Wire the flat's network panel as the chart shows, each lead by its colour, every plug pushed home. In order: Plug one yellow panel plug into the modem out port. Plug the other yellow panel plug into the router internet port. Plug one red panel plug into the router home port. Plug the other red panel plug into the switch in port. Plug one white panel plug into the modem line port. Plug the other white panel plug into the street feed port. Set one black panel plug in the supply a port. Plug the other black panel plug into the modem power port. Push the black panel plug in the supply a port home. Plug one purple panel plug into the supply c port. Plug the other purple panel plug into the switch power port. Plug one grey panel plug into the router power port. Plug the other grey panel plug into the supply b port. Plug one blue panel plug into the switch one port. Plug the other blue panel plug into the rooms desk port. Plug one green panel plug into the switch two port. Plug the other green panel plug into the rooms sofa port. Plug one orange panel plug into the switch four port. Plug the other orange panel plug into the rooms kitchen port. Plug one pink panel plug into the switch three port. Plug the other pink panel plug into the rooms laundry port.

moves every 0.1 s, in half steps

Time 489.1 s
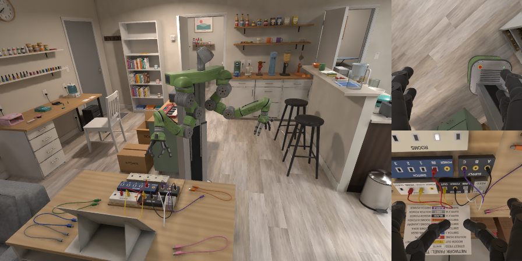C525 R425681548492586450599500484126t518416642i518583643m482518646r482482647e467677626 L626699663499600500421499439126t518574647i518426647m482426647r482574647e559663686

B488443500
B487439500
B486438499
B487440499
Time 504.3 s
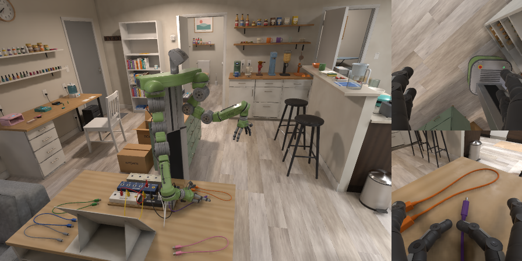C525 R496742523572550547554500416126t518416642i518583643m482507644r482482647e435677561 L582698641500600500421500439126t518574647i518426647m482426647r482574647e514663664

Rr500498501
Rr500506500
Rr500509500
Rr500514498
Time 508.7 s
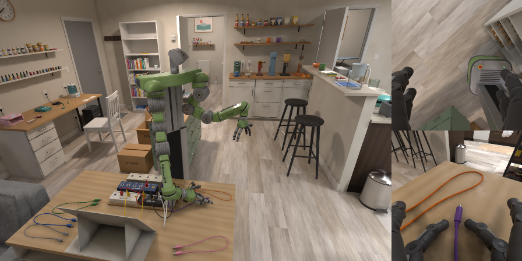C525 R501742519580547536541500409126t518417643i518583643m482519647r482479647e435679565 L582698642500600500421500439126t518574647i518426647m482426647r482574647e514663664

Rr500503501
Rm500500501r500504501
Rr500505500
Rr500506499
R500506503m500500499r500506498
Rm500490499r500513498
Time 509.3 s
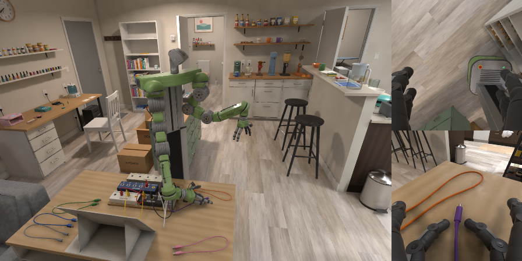C525 R501742519580547536541500409126t518417643i518583643m482519647r482481647e435679564 L582698641500600500421500439126t518574647i518426647m482426647r482574647e514663664

Rm500487498r500515497
Rm500489499r500511498
Rm500491498r500507498
hold
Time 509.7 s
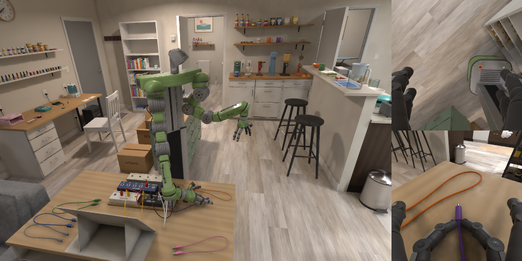C525 R502742519581547536541499409126t518416642i518583643m482513647r482494645e435679564 L583698641500600500421500439126t518574647i518426647m482426647r482574647e514663664

hold
Rr500502499
hold
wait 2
R497500507m500494499
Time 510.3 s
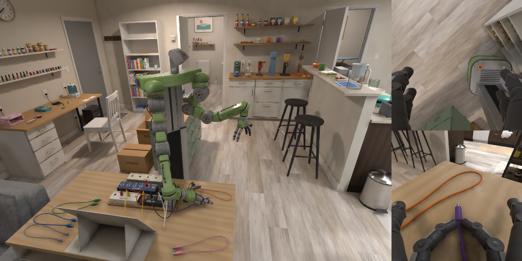C525 R502742519581547536541499409126t518416642i518583643m482513647r482494645e435679564 L583698641500600500421500439126t518574647i518426647m482426647r482574647e514663664

R497496507
Rm500495499
R500496503m499496498r500503499
Rm499495498
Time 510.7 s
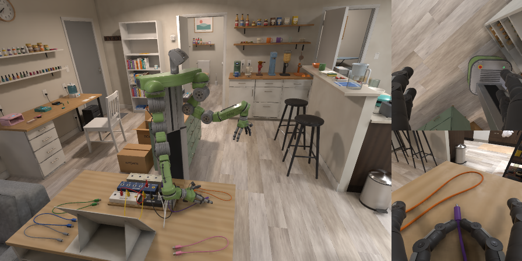C525 R501741519580548536541500409126t518416642i518583643m482512647r482493645e434680565 L582698641500600500421500439126t518574647i518426647m482426647r482574647e514663664

Rm499494499
Rm499493499r500504499
Rm500488495r500511496
Rm500486492r500514494
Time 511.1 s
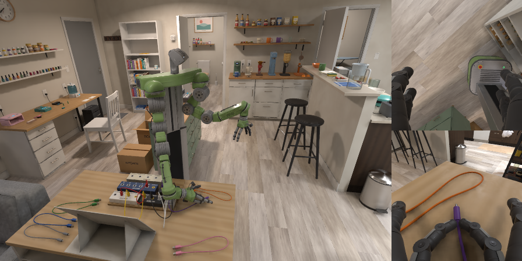C525 R501741520580548536541500409126t518416642i518583643m482510648r482493646e434680565 L582698641500600500421500439126t518574647i518426647m482426647r482574647e514663664

Rm500486492r500516492
Rr500517490
Rr500518488
Rr500519488
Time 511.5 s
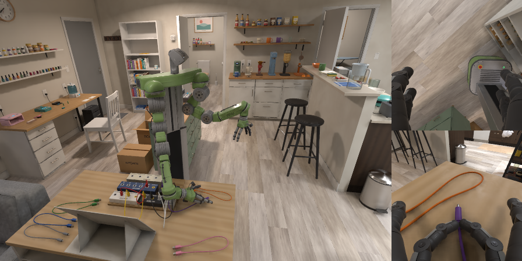C525 R501741519580547536541500409126t518416642i518583643m482511647r482497643e434680565 L582698641500600500421500439126t518574647i518426647m482426647r482574647e514663664

hold
hold
hold
hold
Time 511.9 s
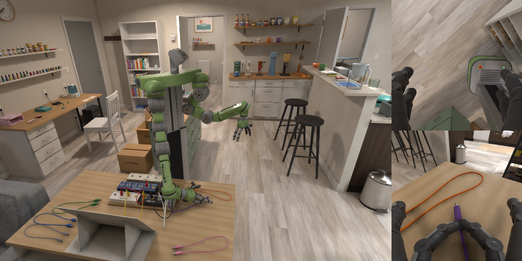C525 R501741519580548536541500409126t518416642i518583643m482510646r482498642e434679565 L582698641500600500421500439126t518574647i518426647m482426647r482574647e514663664

R498492501
R500484503
R500486503r500497503
hold
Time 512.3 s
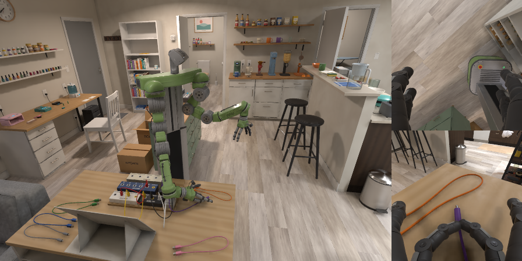C525 R501739520580548536541500409126t518416642i518583643m482508646r482497643e434679566 L583698641500600500421500439126t518574647i518426647m482426647r482574647e514663664

hold
hold
Rm500519503r500483501
Rm500519503r500484500
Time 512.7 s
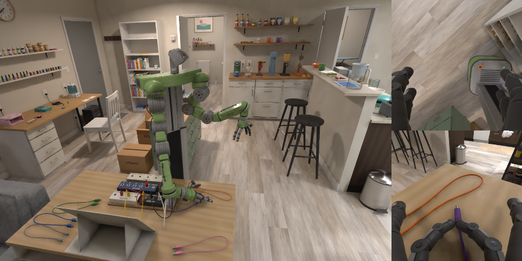C525 R501739520580548536541500409126t518416642i518583643m482511645r482485647e434679566 L582698641500600500421500439126t518574647i518426647m482426647r482574647e514663664

R498498501m500519503
hold
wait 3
Rt500501500
hold
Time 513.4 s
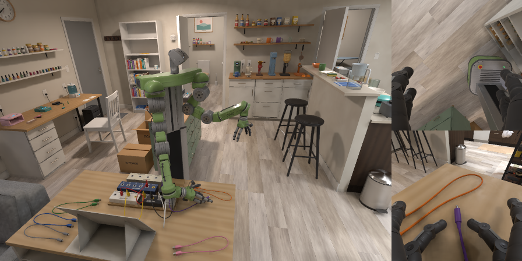C525 R501739520580548536541500409126t518418643i518583643m482524647r482475646e434679566 L582698641500600500421500439126t518574647i518426647m482426647r482574647e514663664

hold
hold
R510502503500494500500
R516506506500488500500
R518512504500488500500
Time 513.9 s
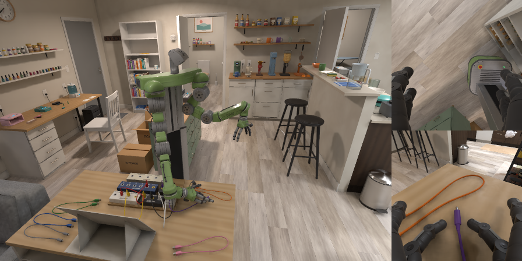C525 R503740520579547539545500411126t518418643i518583643m482524647r482475646e436678563 L582698641500600500421500439126t518574647i518426647m482426647r482574647e514663664

R511516505500492500500
R504510502
R500502503
hold
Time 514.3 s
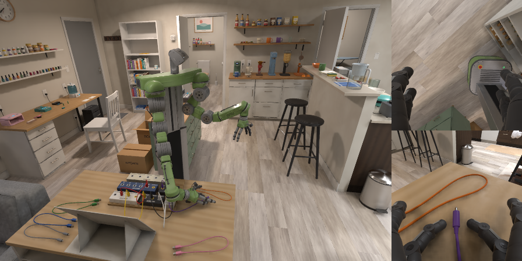C525 R505742520577547542548500412126t518418643i518583643m482524647r482475646e437677560 L583698641500600500421500439126t518574647i518426647m482426647r482574647e514663664

Rm500502500
Rm500491500r500510500
Rm500484500r500515501
Rm500485500r500512501
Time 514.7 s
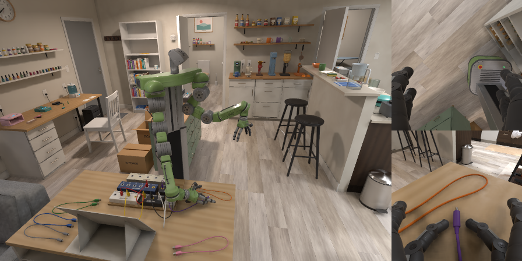C525 R504742520577547542548500412126t518418643i518583643m482519647r482482647e437677560 L582698641500600500421500439126t518574647i518426647m482426647r482574647e514663664

Rm500495501r500502502
Rm500495500r500506500
Rm500493499r500505499
Rt500499500
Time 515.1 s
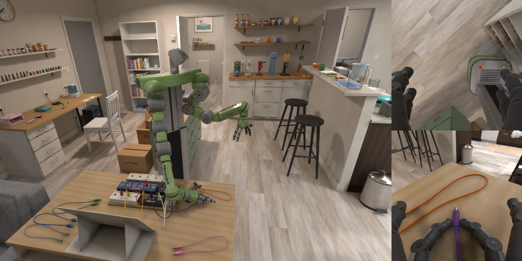C525 R504741520577547542548500412126t518418643i518583643m482511648r482486649e437677560 L582698641500600500421500439126t518574647i518426647m482426647r482574647e514663664

Rm500492499
Rm500493499
hold
Rr499505499
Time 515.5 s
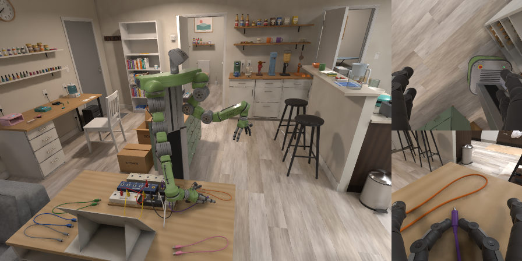C525 R504741520577547542548500412126t518417643i518583643m482509649r482485649e437677560 L582698641500600500421500439126t518574647i518426647m482426647r482574647e514663664

Rm500495498r499506499
Rr499505499
Rm500491494r500511498
Rm500492494r500519492
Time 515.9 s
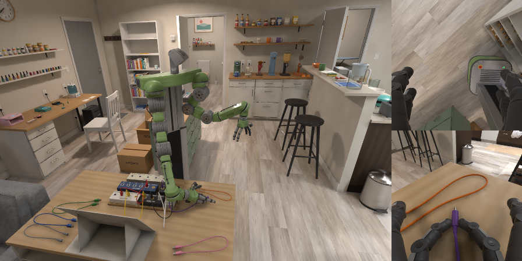C525 R504741520577547542548500412126t518417643i518583643m482508648r482485649e437677560 L582698641500600500421500439126t518574647i518426647m482426647r482574647e514663664

Rm500493494
Rm500491493
Rm500486491
R500502500m500481489
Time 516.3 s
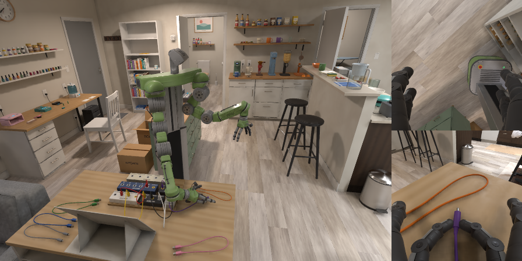C525 R504742521577547542548500412126t518417643i518583643m482510645r482487648e437677560 L583698641500600500421500439126t518574647i518426647m482426647r482574647e514663664

Rm500476488
Rm500478489
Rm500479491
Rm500480492
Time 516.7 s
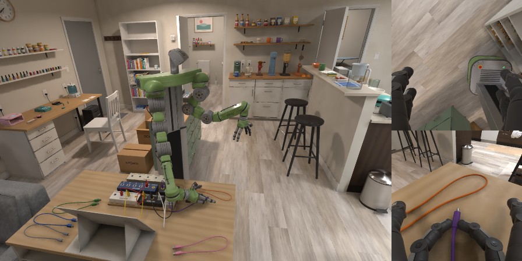C525 R505741520577547542548500412126t518417643i518583643m482508645r482486648e437677560 L583698641500600500421500439126t518574647i518426647m482426647r482574647e514663664

hold
hold
hold
R498498504
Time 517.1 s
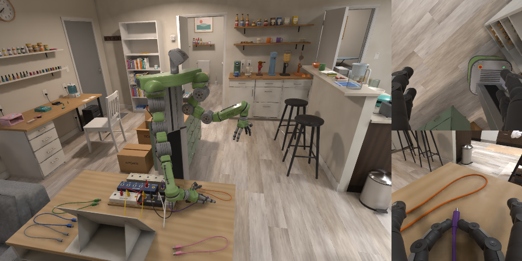C525 R504741520577547542548500412126t518417643i518583643m482508646r482486648e437677560 L582698641500600500421500439126t518574647i518426647m482426647r482574647e514663664

R498492504
R500484503
R501476502
R500476503
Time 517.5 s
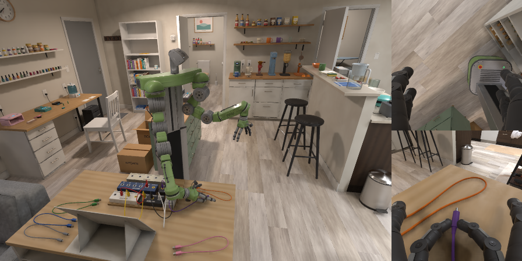C525 R505738521577548542548500412126t518417643i518583643m482507646r482485649e437677562 L583698641500600500421500439126t518574647i518426647m482426647r482574647e514663664

R500480503
R498484501
R498488501
hold
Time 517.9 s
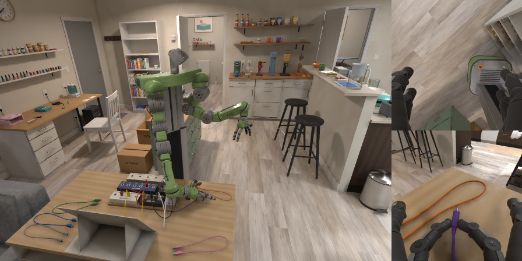C525 R504736521577548542548500412126t518417643i518583643m482507646r482485649e437677563 L583698641500600500421500439126t518574647i518426647m482426647r482574647e514663664

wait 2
Rm500503500r500501500
Rm500504500
Rm500505500r500501500
hold
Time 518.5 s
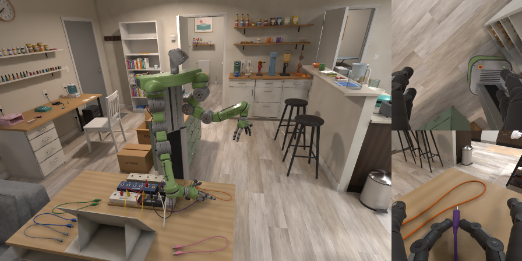C525 R504736521577547542548500412126t518417643i518583643m482511646r482485649e437677563 L582698641500600500421500439126t518574647i518426647m482426647r482574647e514663664

Rm500499500
hold
hold
Rm500499501
hold
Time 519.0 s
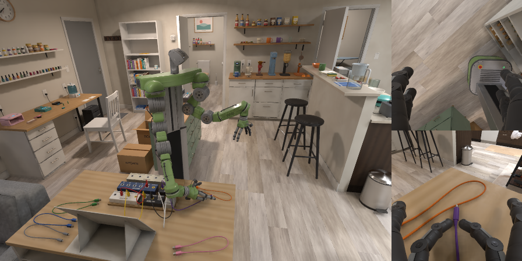C525 R504736521577547542548500412126t518417643i518583643m482510647r482485649e437677563 L582698641500600500421500439126t518574647i518426647m482426647r482574647e514663664

hold
Rm500514500r500490498
hold
hold
hold
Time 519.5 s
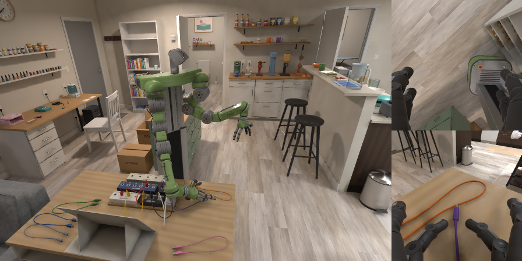C525 R504736521577547542548500412126t518417643i518583643m482522647r482477647e437677563 L583698641500600500421500439126t518574647i518426647m482426647r482574647e514663664

hold
hold
hold
Rt500501500
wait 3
R507504507502502499500
R517512513500506497500
